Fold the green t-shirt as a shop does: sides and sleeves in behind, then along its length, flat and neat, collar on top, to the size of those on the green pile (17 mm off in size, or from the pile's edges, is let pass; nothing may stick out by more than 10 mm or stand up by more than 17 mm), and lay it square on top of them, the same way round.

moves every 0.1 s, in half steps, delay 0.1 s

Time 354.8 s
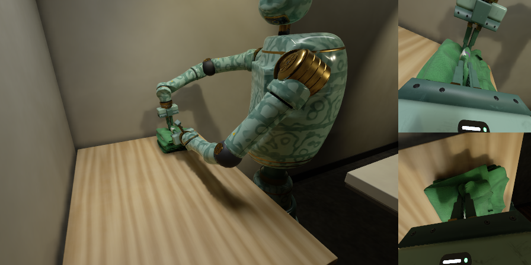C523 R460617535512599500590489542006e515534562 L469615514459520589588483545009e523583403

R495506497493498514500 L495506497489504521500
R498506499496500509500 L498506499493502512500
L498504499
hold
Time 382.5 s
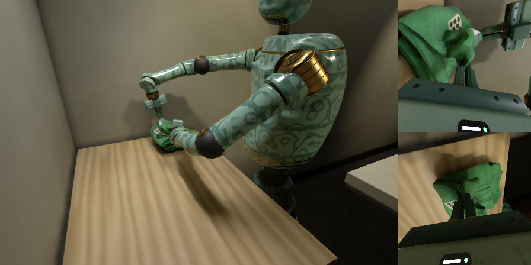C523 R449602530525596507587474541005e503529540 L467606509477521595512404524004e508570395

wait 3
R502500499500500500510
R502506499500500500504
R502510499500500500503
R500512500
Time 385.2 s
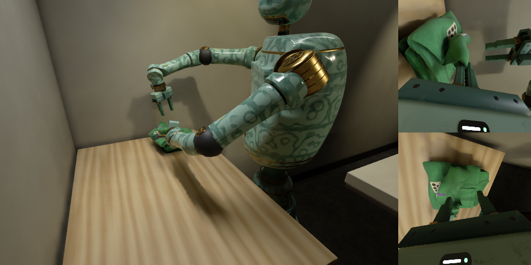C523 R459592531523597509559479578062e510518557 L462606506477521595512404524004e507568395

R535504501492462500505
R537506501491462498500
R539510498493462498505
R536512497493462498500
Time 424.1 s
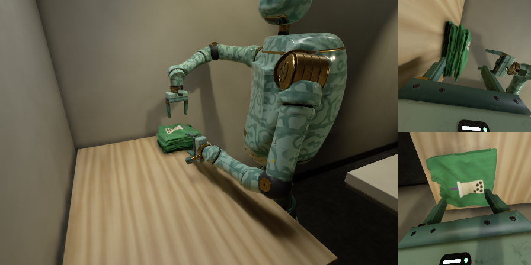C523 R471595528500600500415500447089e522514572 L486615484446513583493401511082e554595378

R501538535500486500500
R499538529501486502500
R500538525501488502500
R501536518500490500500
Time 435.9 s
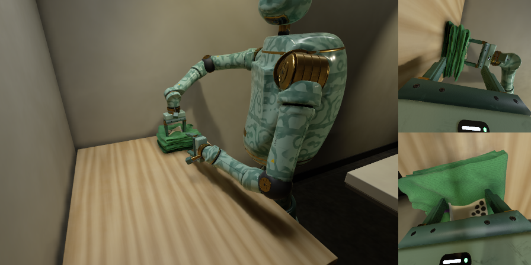C523 R468620520505600502410505457090e513530561 L486615484446513583493401511082e554595378

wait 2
R501504498
R501504496
R501502496
R500502494500498500500
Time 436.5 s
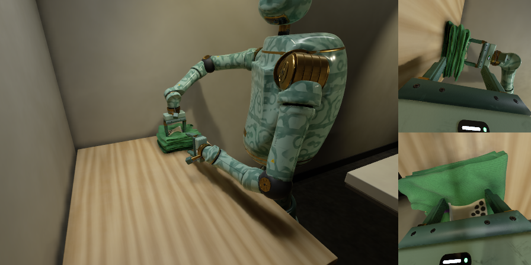C523 R468621520505600502410505457090e513530561 L486615484446513583493401511082e554595378

R502502491
R502502491500498500500
R502502493500498500500
R502502493
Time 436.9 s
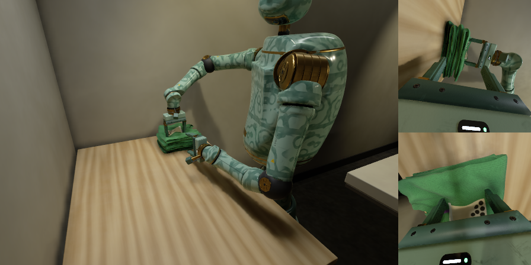C523 R469621519505600502410505456090e513530560 L486615484446513583493401511082e554595378

R500502494499498498500
R500502494
R500502494500498500500
hold
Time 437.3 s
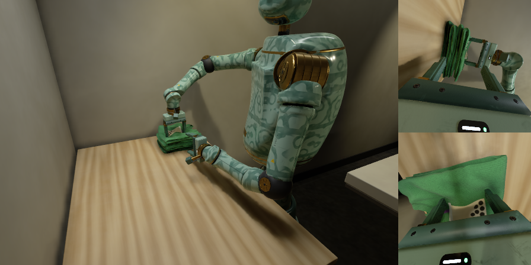C523 R469621518505600502411506455090e512530559 L486615484446513583493401511082e554595378

hold
hold
R503502497
R506504498500498500503
R506504498
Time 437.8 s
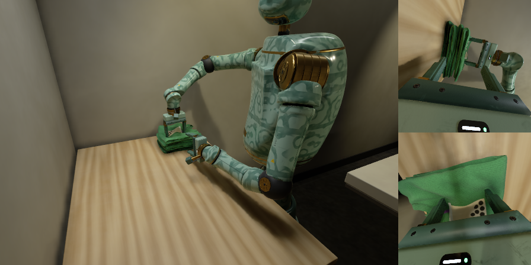C523 R469621518505600502411505455092e512530559 L486615484446513583493401511082e554595378

R508502498499500498504
R508502498
R508504498499500498504
R508504498
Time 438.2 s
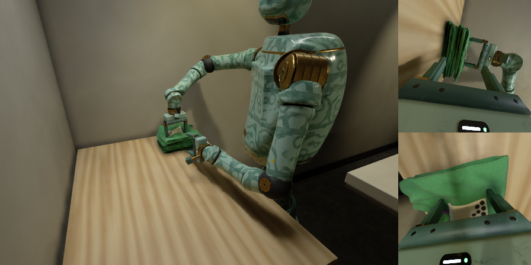C523 R470621517505600502411505455100e513530560 L486615484446513583493401511082e554595378

R508504498500498500504
hold
hold
hold
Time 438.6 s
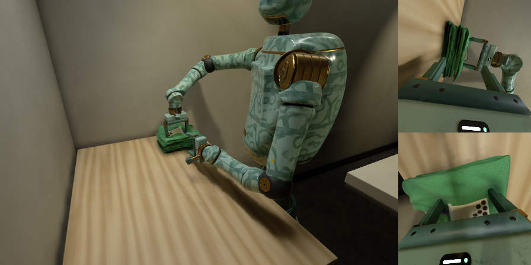C523 R470621517504600502411505455104e513530561 L486615484446513583493401511082e554595378

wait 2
R504500499
R504494499499500498500
R502488499
R502482499
R500476500
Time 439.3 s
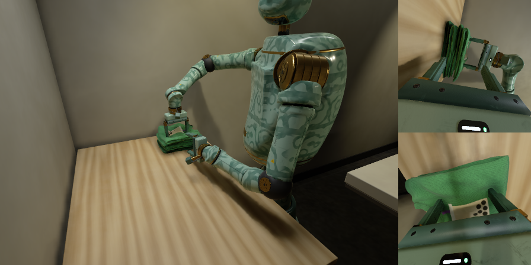C523 R471619517505600502411505455105e513529561 L486615484446513583493401511082e554595378

R500470500
R502466501
R505462505500500500503
R508456508499502502500
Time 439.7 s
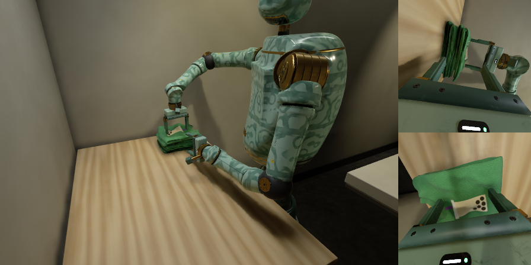C523 R471613518505600502411505455105e514526562 L486615484446513583493401511082e554595378

R508452508
R508450506499502502500
R508448506
R506448509499502502500
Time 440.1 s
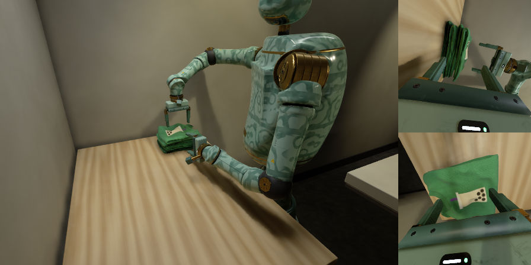C523 R472603519503600501410503456108e517520567 L486615484446513583493401511082e554595378

R506450509
R506454507498502501500
R505460505
R503476503
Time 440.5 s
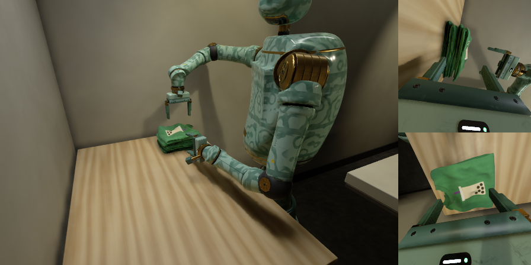C523 R473593521501600500410501457108e520515570 L486615484446513583493401511082e554595378

R502492501501500502500
hold
R500500500500500500500
hold
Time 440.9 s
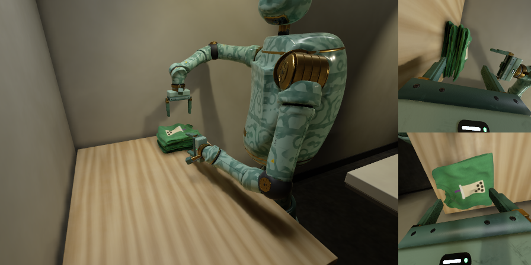C523 R474591521501600500410500457108e521513571 L486615484446513583493401511082e554595378

hold
R495504505
R489508515500500500496
R485514522
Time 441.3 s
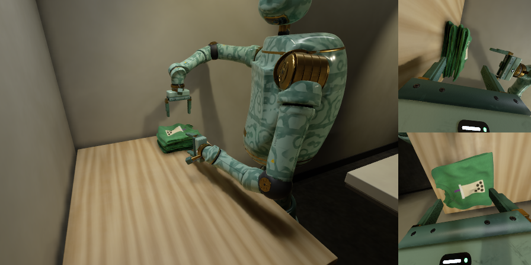C523 R473592522501600500410501457107e521513571 L486615484446513583493401511082e554595378

R480520526502500499495
R476526529
R475530529502500499494
R477532531
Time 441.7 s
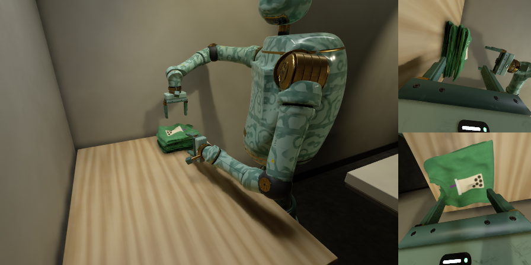C523 R468596528502600500410502457092e520516571 L486615484446513583493401511082e554595378

R480536528500500500495
R484536525
R487536520502500499496
R489534515
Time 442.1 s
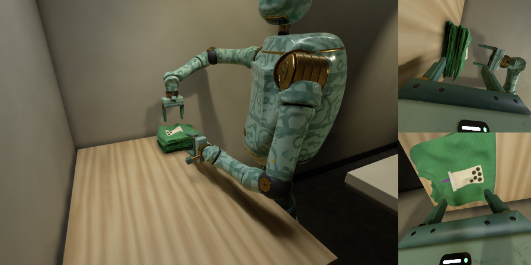C523 R464604533502600500410502457083e519520570 L486615484446513583493401511082e554595378

R490532511
R494526508
R497518505
R501510502
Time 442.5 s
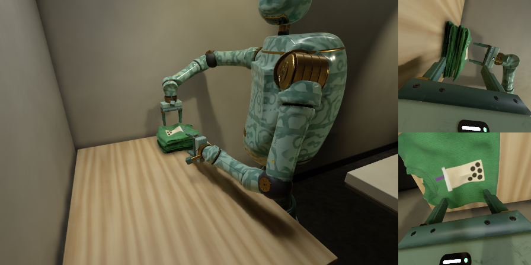C523 R462611535503600501410503457083e518524568 L486615484446513583493401511082e554595378

R502502499500500500497
hold
R500498500
hold
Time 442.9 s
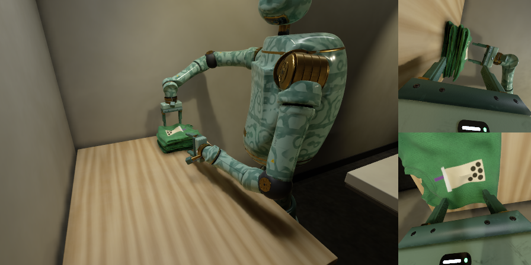C523 R462611535503600501410503457080e518525568 L486615484446513583493401511082e554595378

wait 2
R502502499
R500506500
R500510500
R500510500
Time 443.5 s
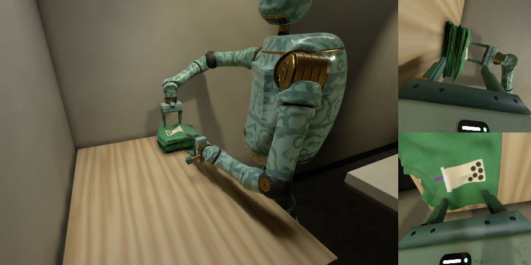C523 R462612535503600501410503457080e518525567 L486615484446513583493401511082e554595378

R502512499
R502512499
R500512500
R500510500
